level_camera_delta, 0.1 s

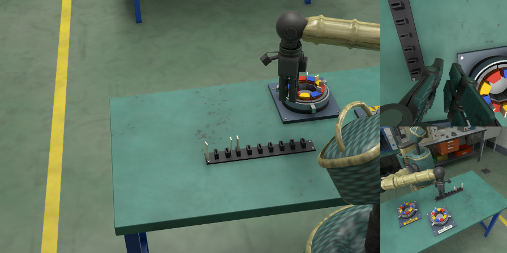R 233 1088 1541, 0 100 0, 32 0 95, 13. Base. Camera 1234, -4 61 79, 100 6 0

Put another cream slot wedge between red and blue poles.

R452508463500479501500 B500500500
